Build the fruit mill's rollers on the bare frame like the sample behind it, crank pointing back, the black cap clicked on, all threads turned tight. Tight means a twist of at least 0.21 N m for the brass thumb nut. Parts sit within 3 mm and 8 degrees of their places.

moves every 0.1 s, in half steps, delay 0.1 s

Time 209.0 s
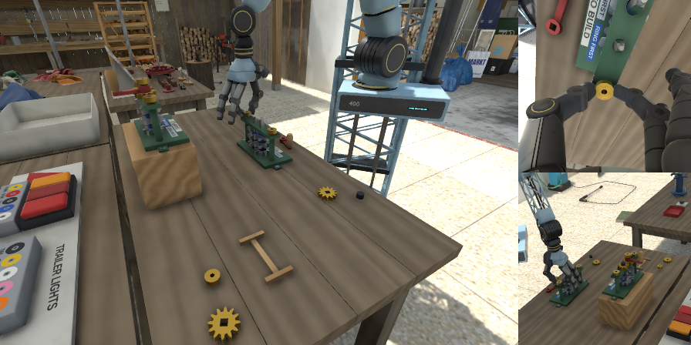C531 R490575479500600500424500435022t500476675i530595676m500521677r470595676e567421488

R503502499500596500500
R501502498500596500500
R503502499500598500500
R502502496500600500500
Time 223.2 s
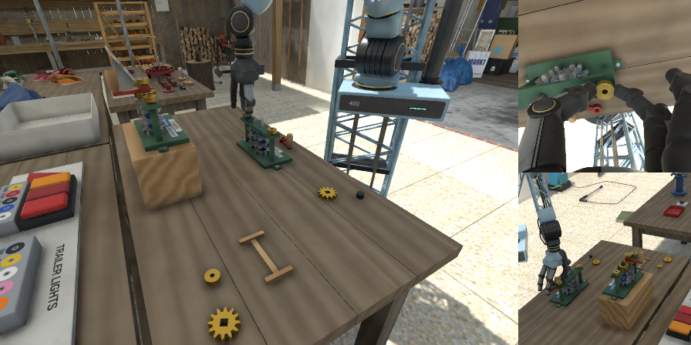C531 R490576479499600500481500598022t500477676i530595676m500522678r470594676e571424471

R507498499500602500500
R505498498501604498500
R505500498501602498500
R505498498498574499500
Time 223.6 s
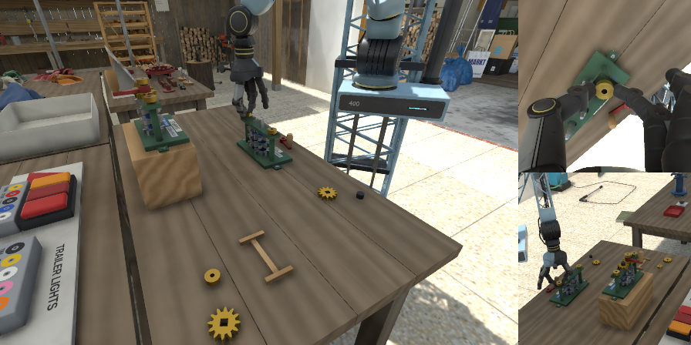C531 R490576479500600500552500586022t500476676i530595676m500521678r470594676e572427461

R505498498498534499500
hold
hold
R505498498500496500500t500509497m500486495
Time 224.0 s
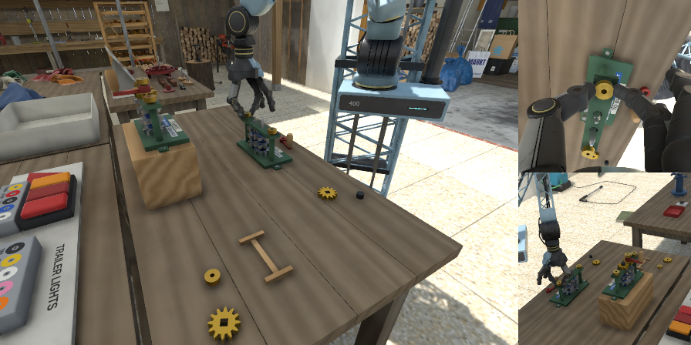C531 R490576480500600500577500563022t500476676i530595676m500521678r470594676e573429456

R505498498500494500500t500502499m500497499
R505498498500488500500t500499500m500501500
R503500497500476500500
R503500499500444500500m500501500
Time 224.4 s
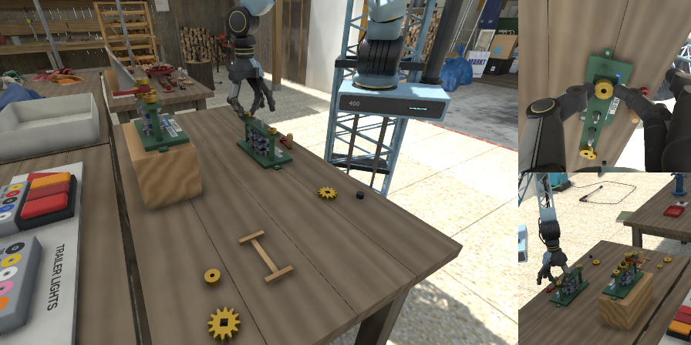C531 R490576479500600500575500566025t500474676i530595676m500522678r470594676e573429457

R501500498501414498500t500499500m500501500
R500500500500398500500t500497500i500502499m500504500r500502499
R500500500500394500500t500494499i500513493m500507499r500513494
R500498500500396500500t500496499i500517491m500507499r500520489
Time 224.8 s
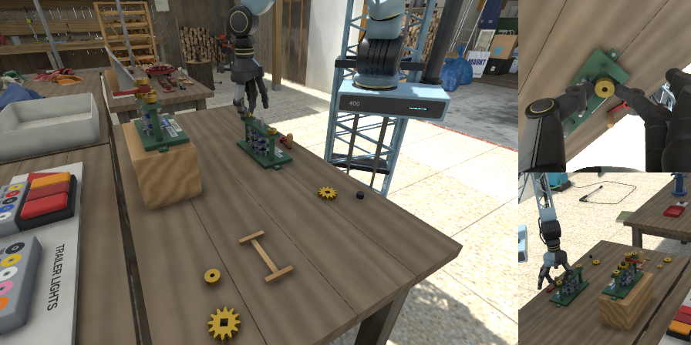C531 R490576479500600500531500595029t500473676i530595676m500525679r470594676e572426465

R500498500500398500500i500521487m500503500
R500500500500400500500i500517489r500515490
R500500500498402499500i500511492m500499500r500511492
R500500500500402500500i500506495r500509493
